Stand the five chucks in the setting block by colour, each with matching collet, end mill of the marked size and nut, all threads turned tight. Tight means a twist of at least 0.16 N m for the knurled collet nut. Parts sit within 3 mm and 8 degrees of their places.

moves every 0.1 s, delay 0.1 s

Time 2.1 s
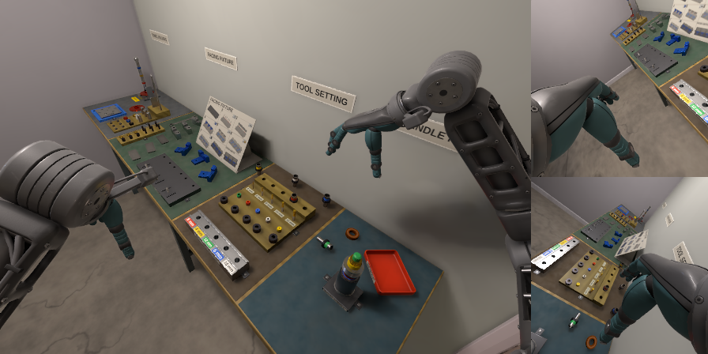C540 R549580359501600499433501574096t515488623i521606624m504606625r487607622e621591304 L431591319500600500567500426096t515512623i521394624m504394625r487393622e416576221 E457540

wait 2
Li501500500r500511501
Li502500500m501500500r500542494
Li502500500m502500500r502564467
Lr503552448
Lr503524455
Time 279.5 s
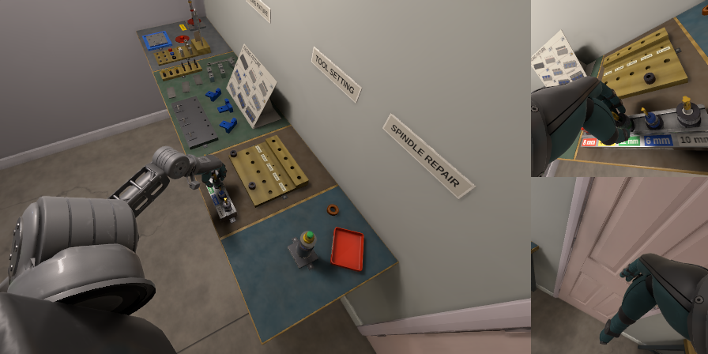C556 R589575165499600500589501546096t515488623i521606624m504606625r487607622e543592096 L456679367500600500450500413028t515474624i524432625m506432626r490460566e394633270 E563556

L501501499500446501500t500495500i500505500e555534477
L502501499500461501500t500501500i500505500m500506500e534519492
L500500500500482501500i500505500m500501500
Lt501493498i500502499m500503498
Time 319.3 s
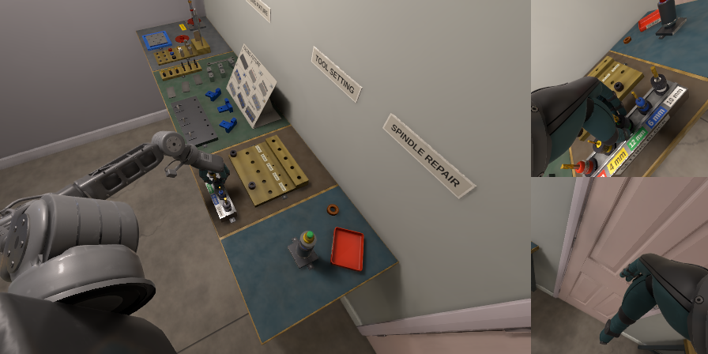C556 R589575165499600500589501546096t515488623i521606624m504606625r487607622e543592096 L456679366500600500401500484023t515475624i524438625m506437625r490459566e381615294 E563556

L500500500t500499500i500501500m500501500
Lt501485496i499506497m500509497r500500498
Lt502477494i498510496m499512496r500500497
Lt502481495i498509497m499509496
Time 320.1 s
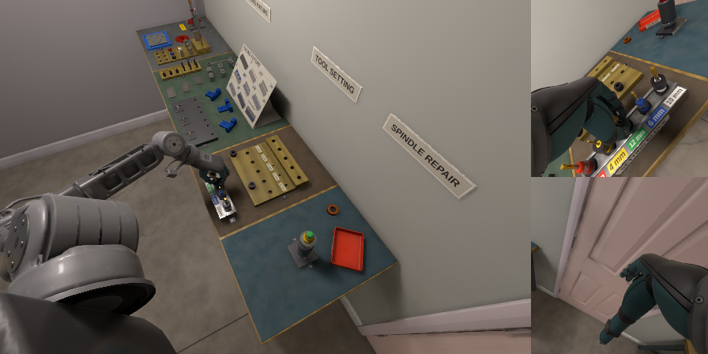C556 R589575165499600500589501546096t515488623i521606624m504606625r487607622e543592096 L456679366500600500401500484018t515472624i523440625m506439625r490459561e381615294 E563556

hold
L500499500500505500500
L500499500500511500500r500499498
L500499500501515500500
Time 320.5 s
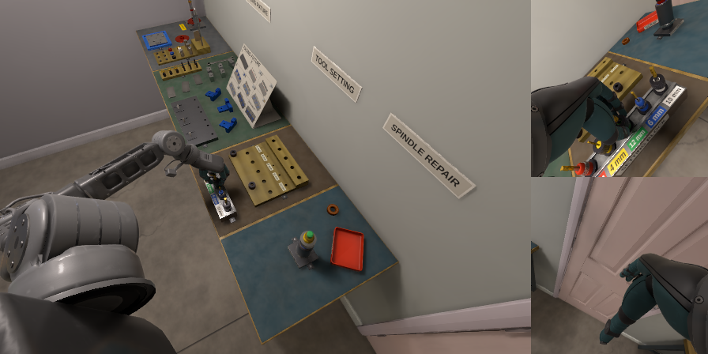C556 R589575165499600500589501546096t515488623i521606624m504606625r487607622e543592096 L456679366500600500400500491018t515472624i523440625m506439625r490459558e382615296 E563556

L500500500500515500500
L500500500500514500500t501474491r500499498
L500499500500513500500t500470488i498515494m500514493
L500500499500512500500t500467486i497517493m500515492r500499499
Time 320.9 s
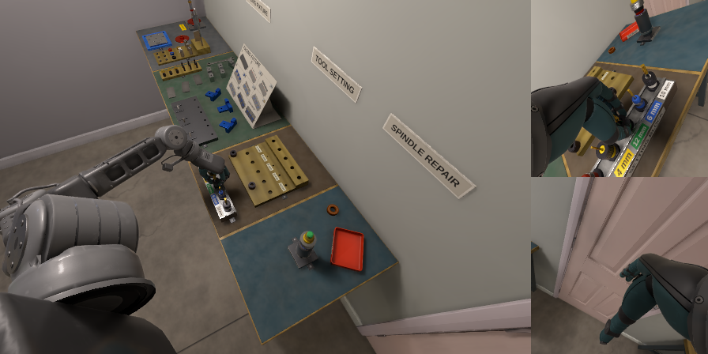C556 R589575165499600500589501546096t515488623i521606624m504606625r487607622e543592096 L456679366500600500401500511017t518472624i523440625m505440625r490458556e383614300 E563556

L500500500500511500500t499464483i497519492m500516491
L500499500500510500500t499464484m500517491
L500499500500510500500t498465484i497518493
L500500500500510500500i497516493m498518491
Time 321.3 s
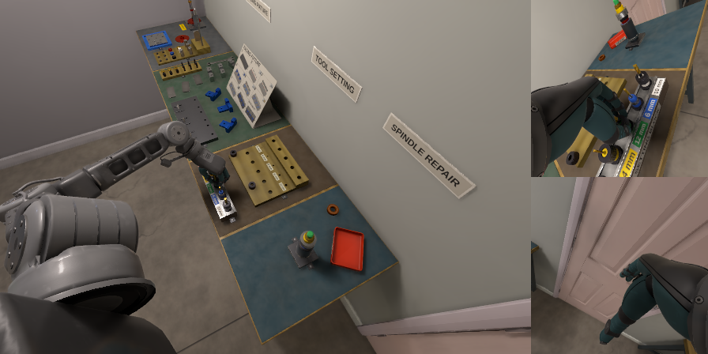C556 R589575165499600500589501546096t515488623i521606624m504606625r487607622e543592096 L456679366500600500403500523016t519471624i524442624m508439625r490457556e384613303 E563556

L500500500500511500500
L500500501500510500500
L500499501500510500500
L501499501500510500500t496466485i496514494
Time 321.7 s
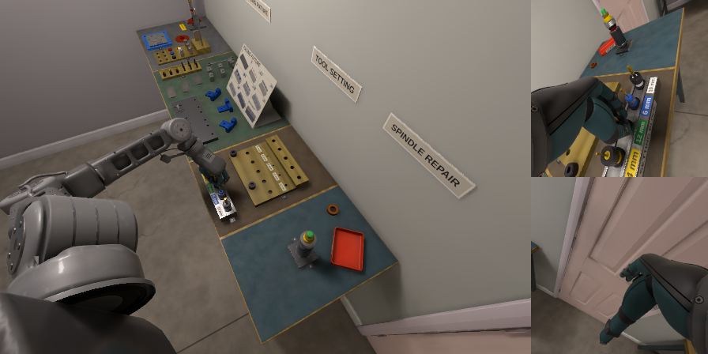C556 R589575165499600500589501546096t515488623i521606624m504606625r487607622e543592096 L456679366500600500407500538014t520470623i525443624m505439625r490457556e385613307 E563556

L501499501500511500500
L501499501500511500500
L501499502500510500500t494467485m500519490
L501499502500506500500
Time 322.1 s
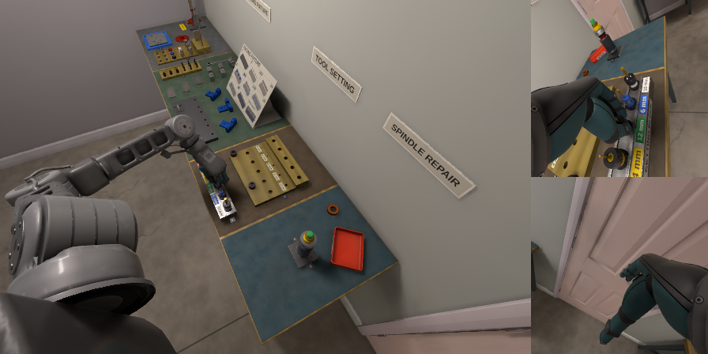C556 R589575165499600500589501546096t515488623i521606624m504606625r487607622e543592096 L456679366500600500414500551012t520469623i522444624m505439625r490457556e387612311 E563556

hold
Lt492468485
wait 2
L502500502t495483494i500506498m501511495
Lt501500500i500499500m500501500
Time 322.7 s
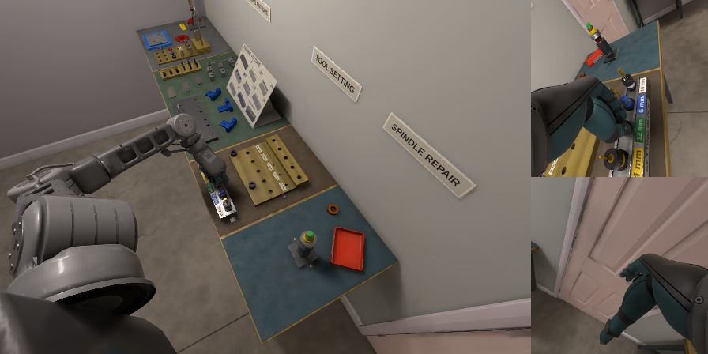C556 R589575165499600500589501546096t515488623i521606624m504606625r487607622e543592096 L455679365500600499415500553012t520468623i522445624m503439625r490457556e387611312 E563556

Lt500502500i500498500m500498500
Lt500504500i500496500m500496500
L501500502t497508500i500488501m500490500r500501502
L501500503500497500500t495509500i500485501m502490500r500501505
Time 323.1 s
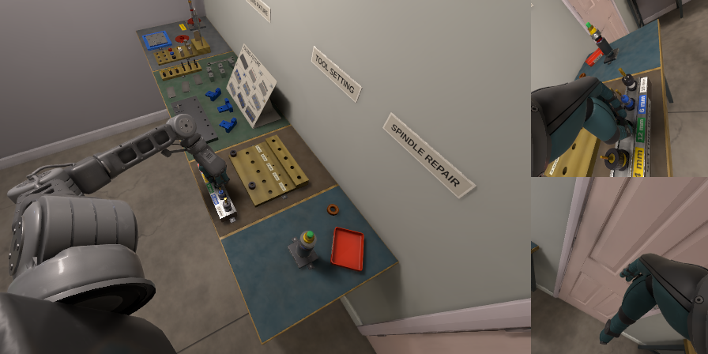C556 R589575165499600500589501546096t515488623i521606624m504606625r487607622e543592096 L456679366500600500415500553023t521474624i523439624m503434625r490457556e387611312 E563556

L500500502500480500500t493508500i500485501m502493500r500501505
L500500500500460501500t496502500i501494500m502498500r500501506e485506465
L499501499500448500500t499499501i501500500r500501505
L500500501500446500500t500498501m501500500r500501504e492519446
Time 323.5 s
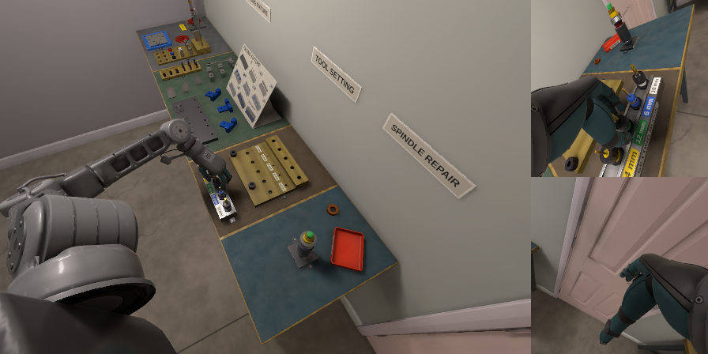C556 R589575165499600500589501546096t515488623i521606624m504606625r487607622e543592096 L456679366499600500402499520039t515480624i523426625m505428625r490459562e385613305 E563556

L499500501500449499500e501525447
L500499500501455499500r500500501
L500499500501472500500r500500501
L501499500500488500500
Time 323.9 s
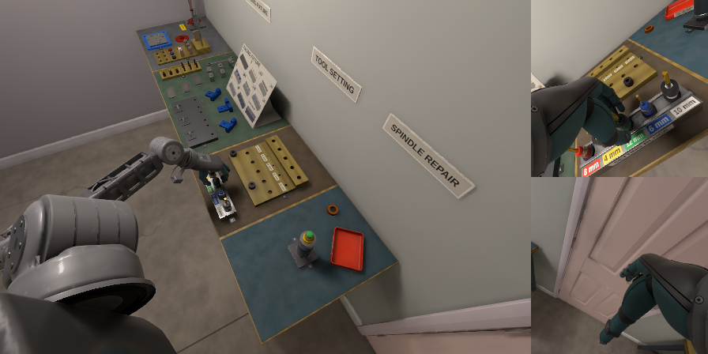C556 R589575165499600500589501546096t515488623i521606624m504606625r487607622e543592096 L456679367500600500412500453036t515479625i524428625m506428625r490460566e384621284 E563556

L500500501
hold
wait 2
Lt500497500i500503500m500503500
Lt500495499i500501500m500502500r500500499
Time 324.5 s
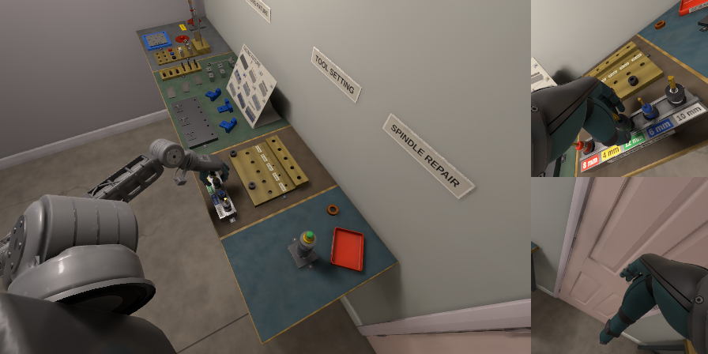C556 R589575165499600500589501546096t515488623i521606624m504606625r487607622e543592096 L456679367500600500413500451036t515479625i524428625m506428625r490460566e384622283 E563556

Lt500495500i500503500m500504500r500501500
Lt500495500i500504500m500505500r500500501
Lr500500501
Lt500496500i500504500m500505500
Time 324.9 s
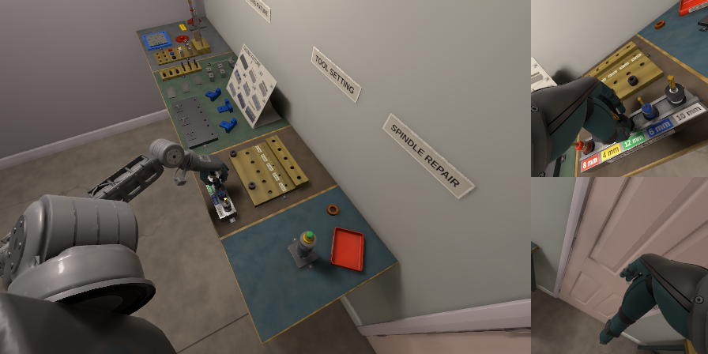C556 R589575165499600500589501546096t515488623i521606624m504606625r487607622e543592096 L456679367500600500413500451025t515473625i524433625m506434625r490460567e384622283 E563556

Lt500501500i500504500m500505500
Lt500501500i500504500m500505500
Li500504501m500499500
Li500504501
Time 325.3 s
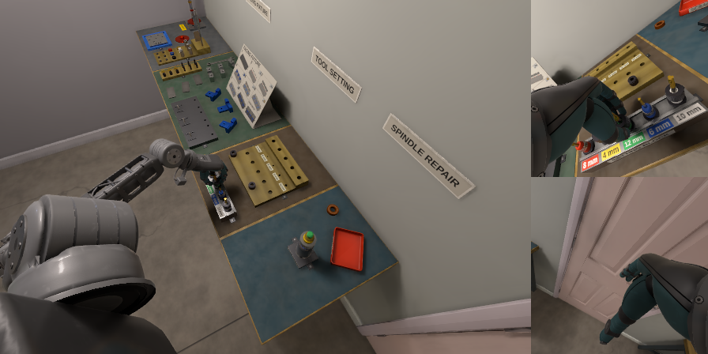C556 R589575165499600500589501546096t515488623i521606624m504606625r487607622e543592096 L456679367500600500413500451023t515474625i524437625m506437626r490460567e384622283 E563556

L500501500t500498500i500501500m500501500
Lt500491498i499503498m500506498r500500498
Lt501487497i499505498m500508498r500500497
Lt501489497m500506498r500500497
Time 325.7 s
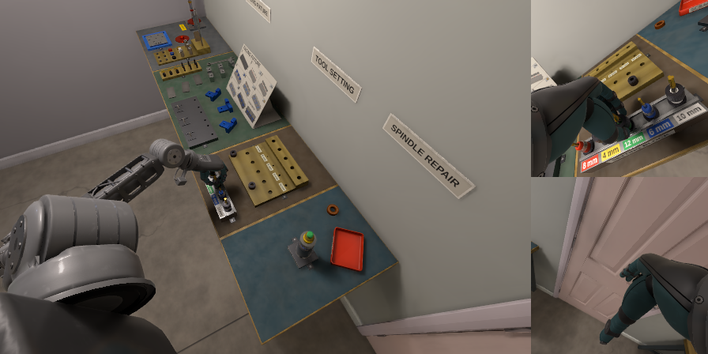C556 R589575165499600500589501546096t515488623i521606624m504606625r487607622e543592096 L456679367500600500413500451020t515472624i524438625m506437625r490460565e384622283 E563556

Lt501488497i499506498m500506498r500500497
Lt501486496m500507497r500500497
Lr500500497
Li499506498r500500497
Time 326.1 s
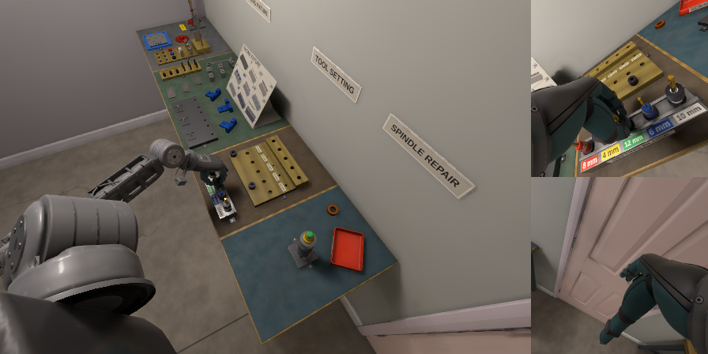C556 R589575165499600500589501546096t515488623i521606624m504606625r487607622e543592096 L456679367500600500413500451019t515472624i524438625m506438625r490460562e384622283 E563556

Lr500499497
hold
Lr500499497
L500500500500502500500t502479494i498510497m499510496r500499498
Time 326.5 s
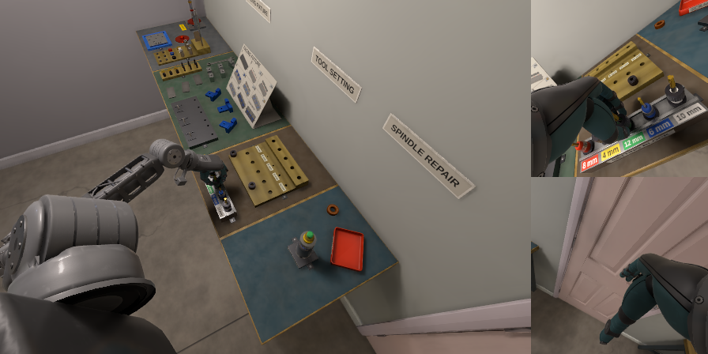C556 R589575165499600500589501546096t515488623i521606624m504606625r487607622e543592096 L456679367500600500413500451019t515472624i524438625m506438625r490459558e384622283 E563556

L500499500500505500500t502474490i498513495m499513494
L500499500500511500500t502473490r500499499
L500500500500520500500t502473490i498514495m500514494r500499499
L500499500500528500500t502472489i497515495m500515494
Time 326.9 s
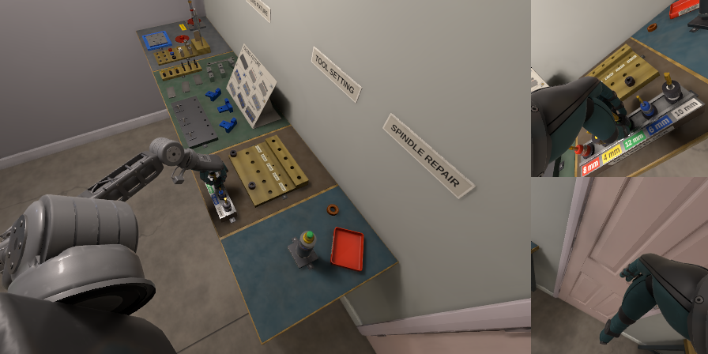C556 R589575165499600500589501546096t515488623i521606624m504606625r487607622e543592096 L456679367500600500408500460018t516470624i524438625m505438625r490458556e383621285 E563556

L500499500500532500500t501468487i497517494m500516493
L500500500500533500500t500465484i497519492m499518491
L500500499500533500500t498464483i497520492m499518491
L500499499500528500500t496464483
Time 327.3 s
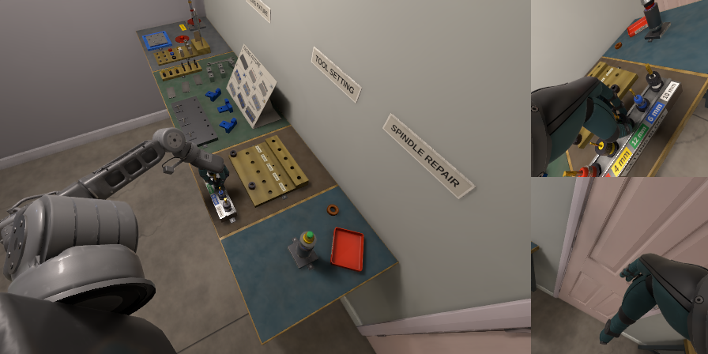C556 R589575165499600500589501546096t515488623i521606624m504606625r487607622e543592096 L456679367500600500400500508014t521469624i526439625m503440625r490457556e384616299 E563556

L501499500500520500500
L501499500500514500500t494467484m503517491
L501499500500512500500
L501499499500511500500t491467485
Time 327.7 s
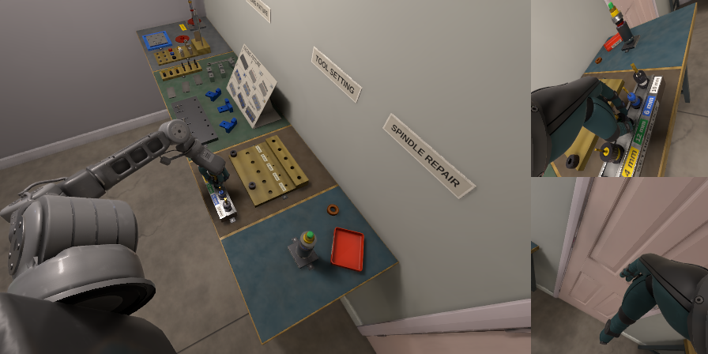C556 R589575165499600500589501546096t515488623i521606624m504606625r487607622e543592096 L456679367500600501405500531013t525468623i526439625m505440625r490457556e386615305 E563556

L500500500500498500500
L499500499t487466484
Lt488465483i495516493
hold
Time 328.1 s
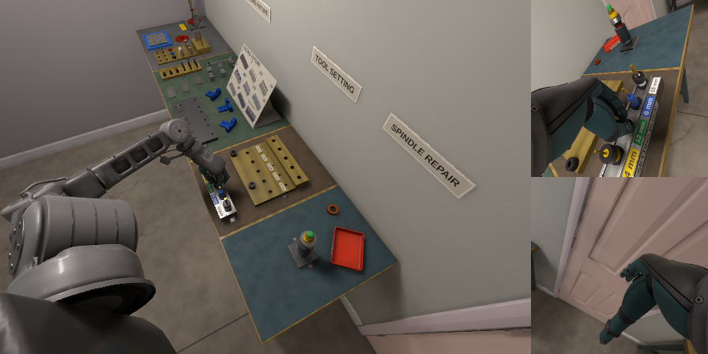C556 R589575165499600500589501546096t515488623i521606624m504606625r487607622e543592096 L456679366500600500404500529014t521469624i525442624m507438625r490457556e385615304 E563556

hold
L500500501500500500500
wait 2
Lt491465483i498514494
L500500500500500500500
hold
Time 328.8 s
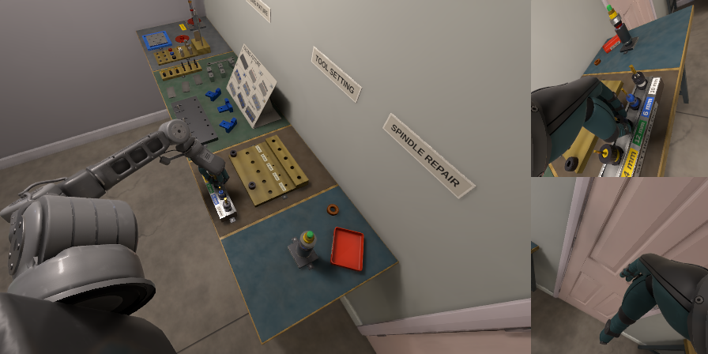C556 R589575165499600500589501546096t515488623i521606624m504606625r487607622e543592096 L456679366501600500404501529014t519469624i524442624m507437626r490457556e385615304 E563556

hold
hold
L500500500500500500500t490466483i497513495
hold
Li498508497m497522489
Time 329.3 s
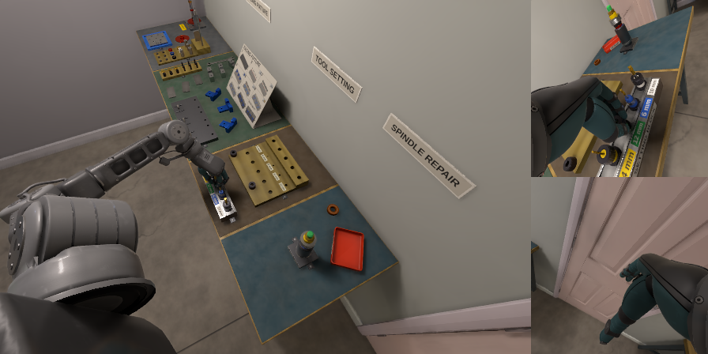C556 R588575165499600500589501546096t515488623i521606624m504606625r487607622e543592096 L455680365500600499404501528010t514467623i522449622m508436626r490457556e385615303 E563556

Lt496468485i500503499m496524488
Li500499500m497526487
hold
Lm493523488
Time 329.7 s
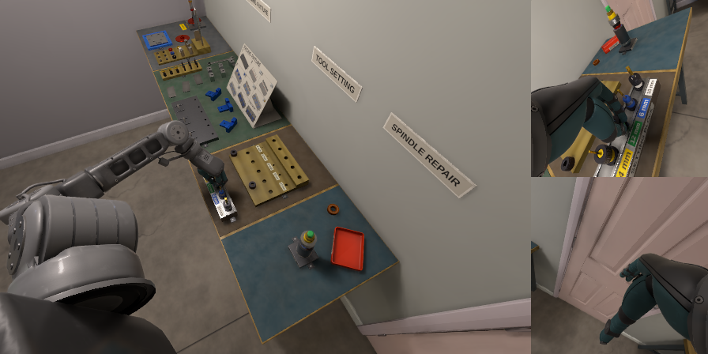C556 R588575165499600500589501546096t515488623i521606624m504606625r487607622e543592096 L455680364500600499404501529007t512465623i522450621m511436626r490457556e385615303 E563556

Lt499471486i499506497m494522489
Lt499476490i499505498m495519491
L505499509502496500500t499491497i500501500m500508497
L505499510502492500500t500501500i501495502m507501500
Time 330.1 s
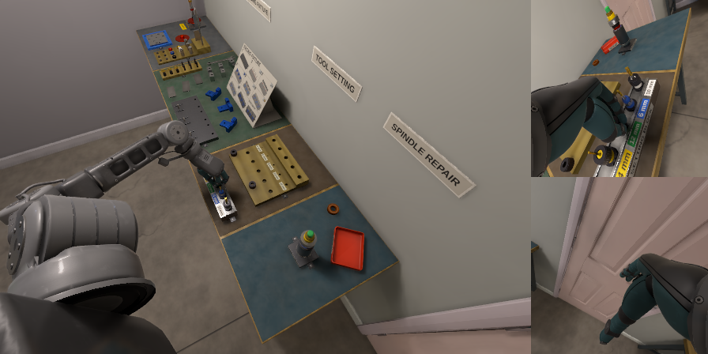C556 R588575165499600500589501546096t515488623i521606624m504606625r487607622e543592096 L455680365500600499404500528007t514466623i521454620m507435626r490457556e385615303 E563556

L504498508502490500500t498502500i501493502m503499500
L504496508502492499500t498504499i501490502m502497499
L504489508501495499500t499512500i502480504m499491498r500502504
L504480508t501512501i502474506m498492498r500501505
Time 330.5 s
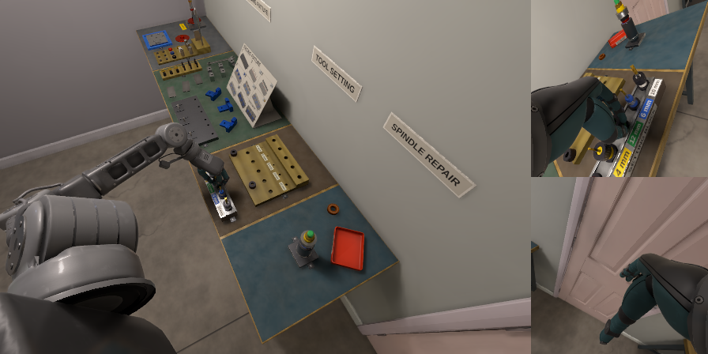C556 R588575165499600500589501546096t515488623i521606624m504606625r487607622e543592096 L455679365500600499402500518017t513471623i522449620m511430626r490458556e384616300 E563556

L505467508t502508501i502469505m496496499r500500506
L502462505500498500500i500482502m497501500r500501506e498496502
L504469517500493500500i500498501r500501505e508506507
L511482535500487500500i500506500e516509518
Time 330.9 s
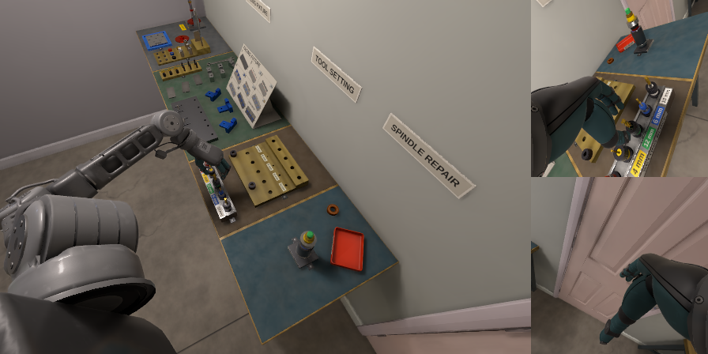C556 R589575165499600500589501546096t515488623i521606624m504606625r487607622e543592096 L456666369501600500401501513041t515479624i524421625m506426625r490459564e384615302 E563556

L514501546500484500500i500507500
L514515548500482501500
L513526546500481500500
L514528545500480500500
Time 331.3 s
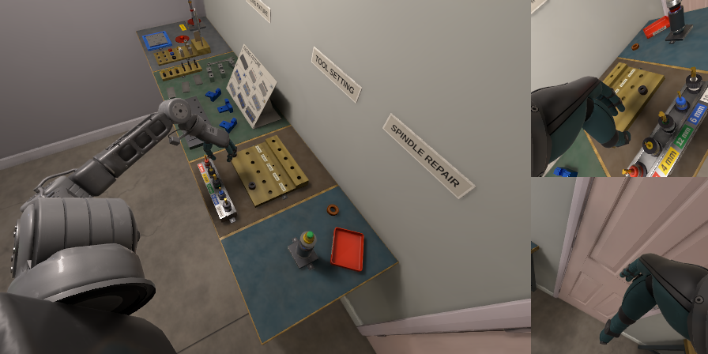C556 R589575165499600500589501546096t515488623i521606624m504606625r487607622e543592096 L462669388500600500401500489037t515479624i524427625m506427625r490459565e392618312 E563556

L512528542500482500500
L512525539501485500500m500501500
L509521531501489500500
L506516522501492500500
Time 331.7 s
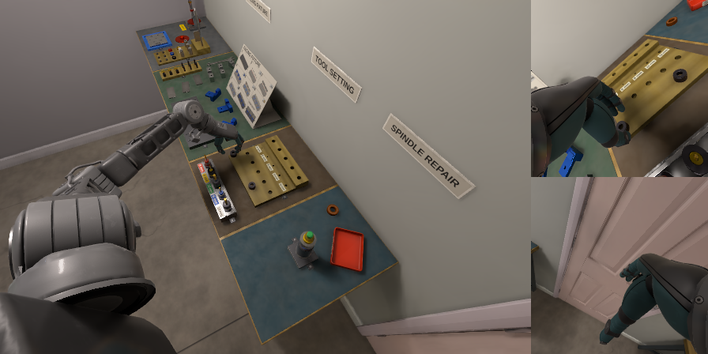C556 R589575165499600500589501546096t515488623i521606624m504606625r487607622e543592096 L466679403500600499405500469037t515479624i524428625m506428625r490459565e402620320 E563556

L503509512
hold
hold
hold
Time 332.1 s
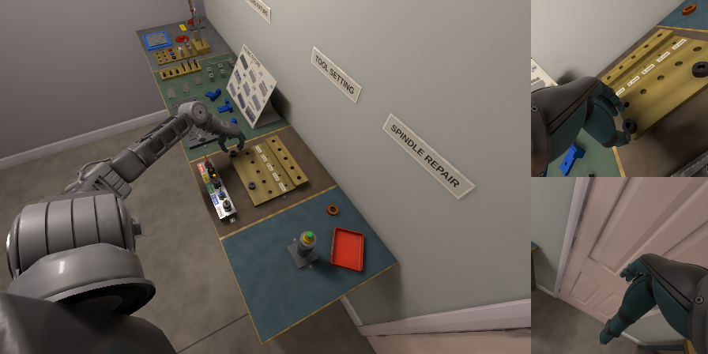C556 R589575165499600500589501546096t515488623i521606624m504606625r487607622e543592096 L467682407500600500406500465037t515479624i524428625m506428625r490459565e404620322 E563556

hold
L499507499
L499513498
L499516497
L500513499500499500500t500496500i500505500m500504500
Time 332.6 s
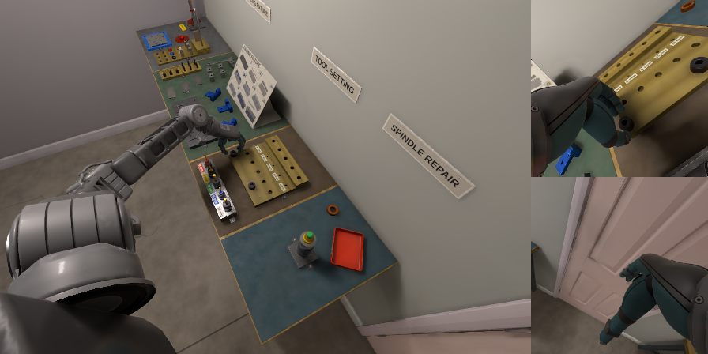C556 R589575165499600500589501546096t515488623i521606624m504606625r487607622e543592096 L467685406500600500406500465037t515479624i524428625m506428625r490459565e404621321 E563556

L500509500
Li500505500m500504500
L500501500t500497500i500505500m500504500
Li500505500m500504500
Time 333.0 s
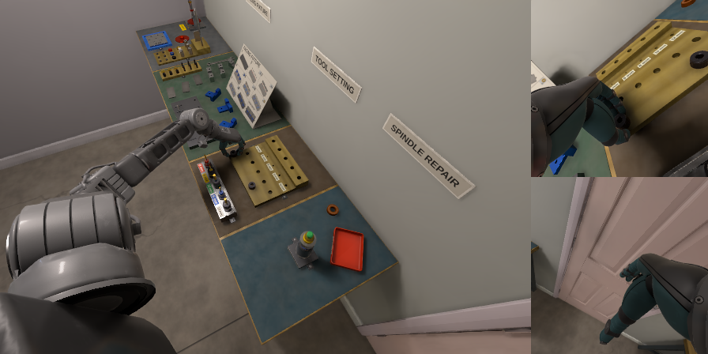C556 R589575165499600500589501546096t515488623i521606624m504606625r487607622e543592096 L466688406500600500406500465028t515475624i524433625m506433625r490459565e406623321 E563556

Lt500497501i500505500m500504501
Lt500497501i500506500m500504501
Lt500496500i500504500m500505500
Lt500499500i500501500m500506500
